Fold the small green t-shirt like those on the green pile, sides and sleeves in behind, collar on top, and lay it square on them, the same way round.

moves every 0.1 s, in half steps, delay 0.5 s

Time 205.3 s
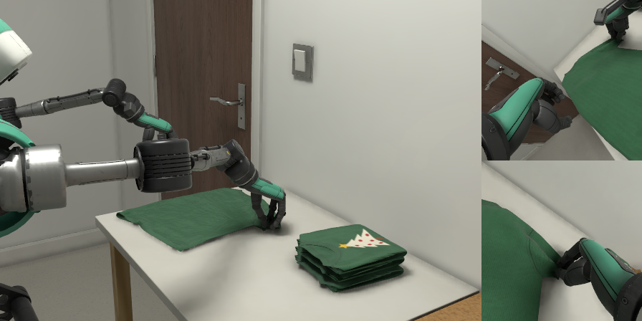C517 R518641571505600499593495535000t514539624i521551626m504549625r487547622l473549609e467574483 L445613616506600503407507463038t515480624i521426625m504426625r487426621l472424609e337585617

R510488476500504500500 L505496439500504500500e523500501
R511488475500504500500 L507496435500504500500
R511486475500504500500 L511496433500504500500
R511486475 L514498433500504500500
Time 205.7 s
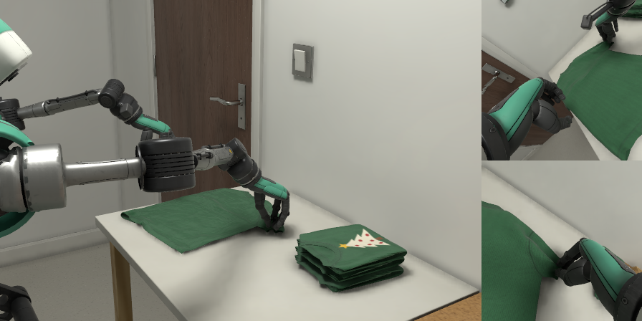C517 R520639567505600499594495533000t514539624i521551626m504549625r487547622l473549609e469573479 L446611605506600503406507466038t515480624i521426625m504426625r487426621l472424609e340586617

R510488476500504500500 L512498432498506501500
R508488474 L512498432
R507486475499504498500 L514498431500504500500
R510486476499504498500e503486483 L515500432500504500500
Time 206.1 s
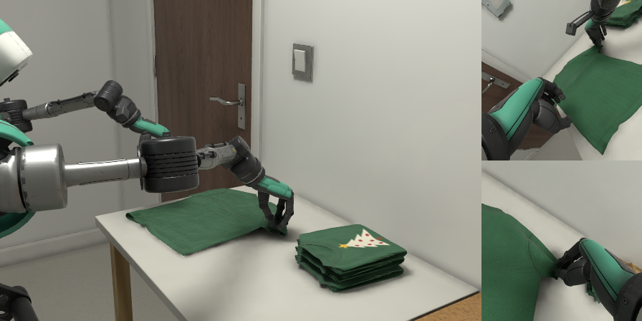C517 R523637561505600499595495530000t514539624i521551626m504549625r487547622l473549609e470571474 L447611592506600503405507468038t515480624i521426625m504426625r487426621l472424609e346586617

R511486477500504500500 L516500434499504498500
R509486479 L517500438499504498500
R505490479500502500500 L517502438500504500500
R508488480500504500500 L517500441500504500500e550500481
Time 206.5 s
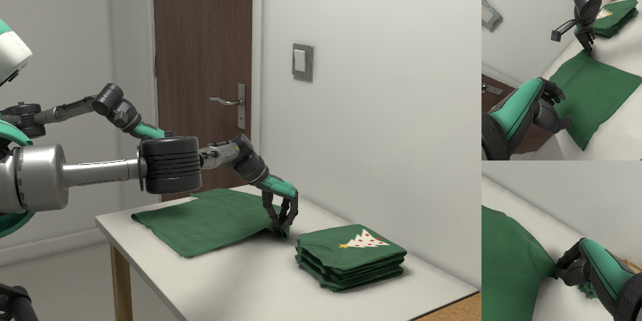C517 R525634555506600498596495527000t514539624i521551626m504549625r487547622l473549609e472569469 L451611575506600502404506472038t515480624i521426625m504426625r487426621l472424609e356589615

R507488483 L516502444e546498482
R505490484500502500500 L515500449500502500500
R505490484500502500500 L513500453500504500500
R504490485500502500500 L514500458
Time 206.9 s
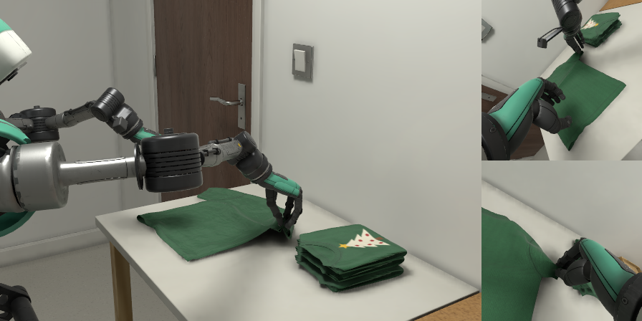C517 R527631551506600498597494525000t514539624i521551626m504549625r487547622l473549609e472567466 L455611562506600502404507474038t515480624i521426625m504426625r487426621l472424609e367590611

R502492489500502500500 L511502465
R503496493 L506502478
hold
hold
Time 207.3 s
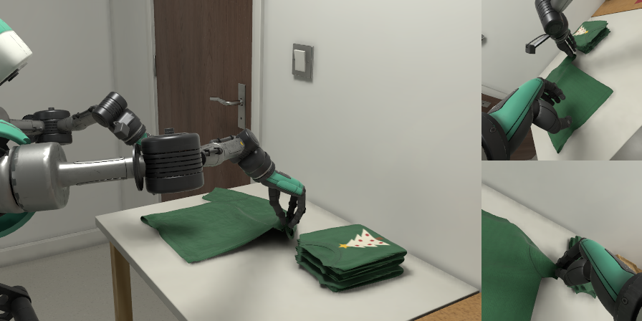C517 R528629547506600499597495524000t514539624i521551626m504549625r487547622l473549609e473566462 L458611551506600502403507477038t515480624i521426625m504426625r487426621l472424609e377590607

L498498501
hold
hold
L510504490t500498500i500501500r500502500l500502500
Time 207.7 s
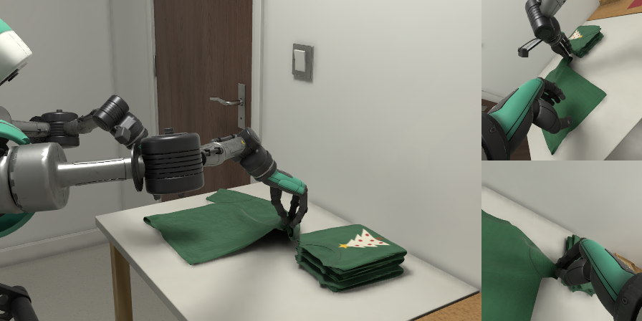C517 R528628546506600499597495523000t514539624i521551626m504549625r487547622l473549609e473566461 L459612547506600502403507477038t515480624i521426625m504426625r487426621l472424609e381591604

L520508483498498501500t500490498i500505499m500503499
L527512476498496501500t500498500i500501500m500501500
L528516474500494500500t500490498i500505499m500503499
L530518473500492500500t500504501i500499500m500501500
L532522472497492500500t500497500i500502500
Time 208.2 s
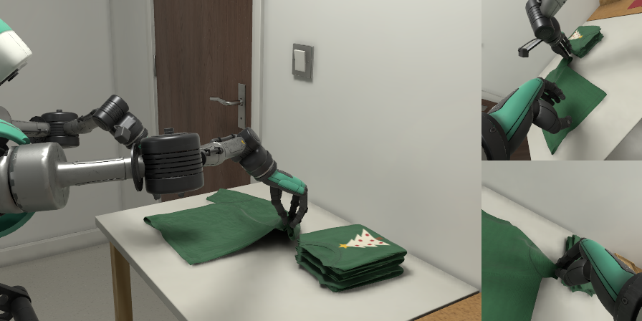C517 R528628546506600499597495523000t514539624i521551626m504549625r487547622l473549609e473566461 L459612547507600502403507477038t515480624i521426625m504426625r487426621l472424609e381591604

L532526472497492500500t500506502i500498501
L530528473498492501500t500504501
L527532476500492500500e523504474
L525536477499492498500
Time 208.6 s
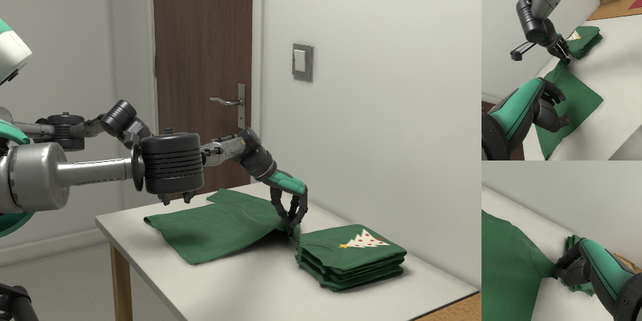C517 R528628546506600498597495523000t514539624i521551626m504549625r487547622l473549609e473566461 L466615542506600501404506472027t515472623i521431624m504429624r487428621l472426609e388592598

L520536480497492500500
L515538484498492501500
L513540488498492501500
L511538492497492500500
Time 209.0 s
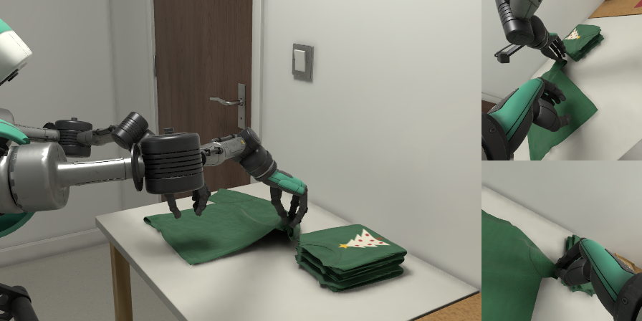C517 R528628546506600498597495523000t514539624i521551626m504549625r487547622l473549609e473566461 L473622536505600500406505467033t515477625i521429625m504429625r487428621l472426609e394594592

L507536493499494498500
L504534495500494500500
L502530496498494501500
L502528499
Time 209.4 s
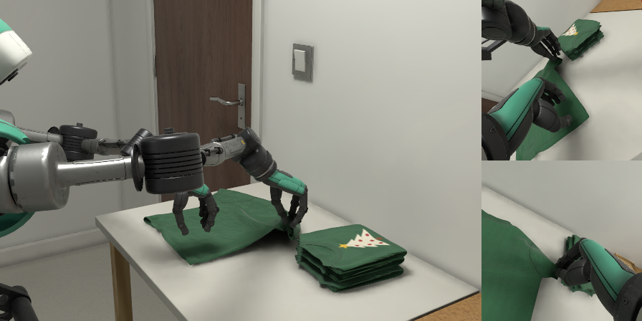C517 R528628546506600498597495523000t514539624i521551626m504549625r487547622l473549609e473566461 L476629533504600500408504462034t515478625i521429625m504429625r487428621l472426609e396597587

L500522500500498500500
L498516501
L500512500e500500503
L500510500e500498503
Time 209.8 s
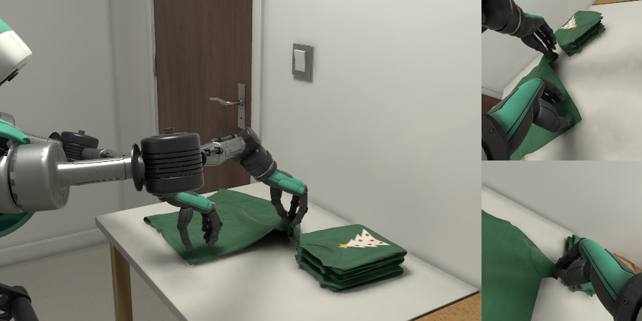C517 R528628546506600498597495523000t514539624i521551626m504549625r487547622l473549609e473566461 L478637532504600499410503457034t515478625i521429625m504429625r487428621l472426609e396601584

L500506500
hold
hold
hold
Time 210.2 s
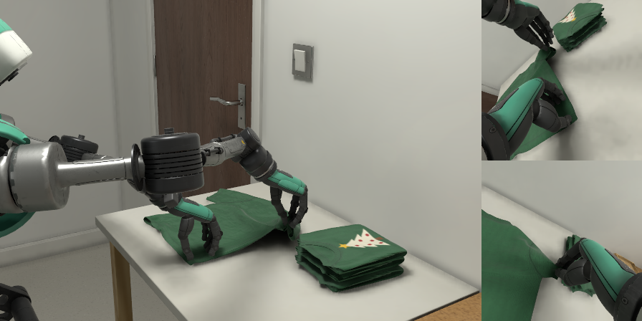C517 R528628546506600499597495523000t514539624i521551626m504549625r487547622l473549609e473566461 L478641532504600499410503456034t515478625i521429625m504429625r487428621l472426609e396602584

hold
hold
Lt500495500i500505500m500504501r500505500l500505500
hold
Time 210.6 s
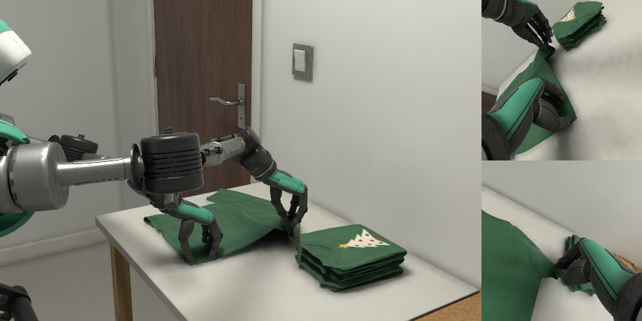C517 R528628546506600499597495523000t514539624i521551626m504549625r487547622l473549609e473566461 L478642531504600498410503456034t515478624i521429625m504429625r487428621l472426609e396602584

Lt500495500i500505500m500504500r500505500l500505500
Lt500495500i500505500m500506500r500505500l500505500
L498504501t500496500i500505500r500505500l500505500
Lt500496500i500506500m500505500r500505500l500505500
Lt500496500i500506500m500506500r500505500l500505500
Lt500496500i500506500r500505500l500505500
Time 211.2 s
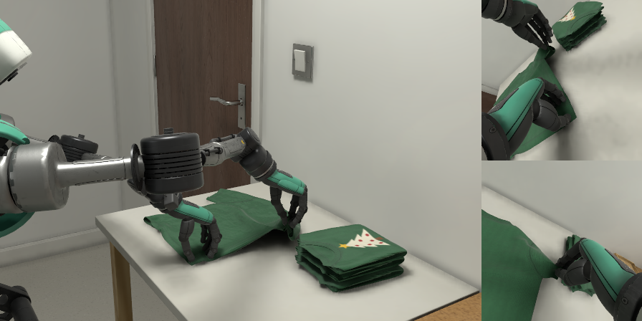C517 R528628546506600499597495523000t514539624i521551626m504549625r487547622l473549609e473566461 L478642531504600498410503456026t515474624i521434625m504433626r487433621l472431609e396602584

Lt500495500i500506500m500505500r500505500l501505500
Lt500495500i500506500m500506500r500505500l501505500
Lt500495500i500507500r500505500l500505500
Lt500495500i500507499m500506500r500505500l500505500
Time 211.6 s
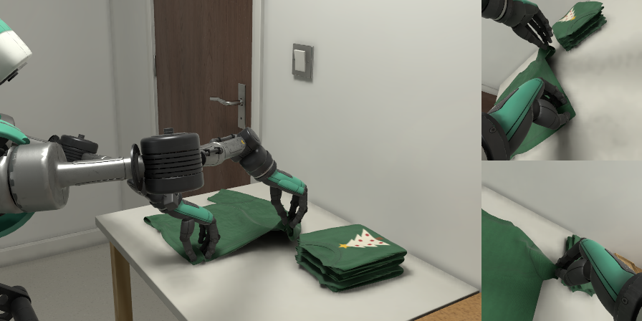C517 R528628546506600499597495523000t514539624i521551626m504549625r487547622l473549609e473566461 L478642531504600498410503456015t515470624i521440626m504439626r487439621l472437609e396602584

Lt500494499i500507498m500506499r500505500l500505500
Lt500493499m500506499r500505500l500505500
Lt500497499m500506499r500505500l500505500
Lt501484495i499509497m500504498
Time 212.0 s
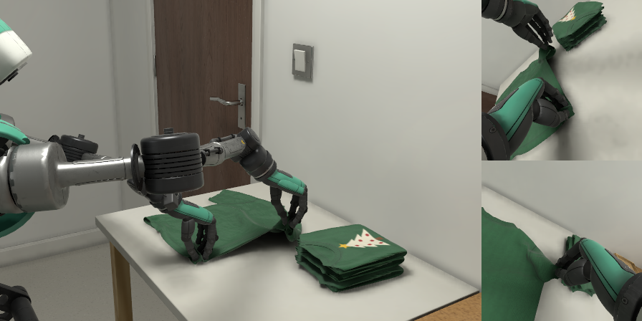C517 R528628546506600499597495523000t514539624i521551626m504549625r487547622l473549609e473566461 L478642532504600499410503456004t515465625i521446626m504445626r487445622l472443609e396602584

Lt503471488i498516493m500508495
Lt505462481i497521490m501510494
hold
L501506502t505463481
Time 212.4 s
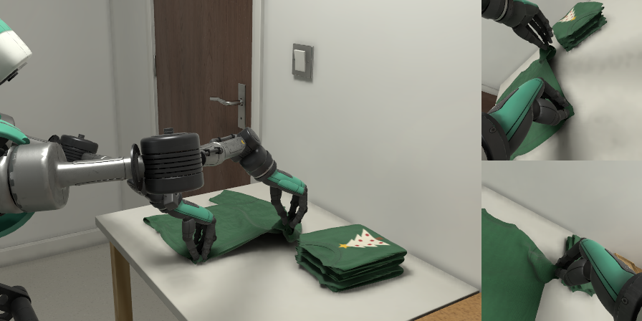C517 R528628546506600499597495523000t514539624i521551626m504549625r487547622l473549609e473566461 L478642532505600499410503456001t515465625i522449626m504449626r487452622l472450609e396602584

L504506502
R500500500 L504506502
L504506502
L505506504
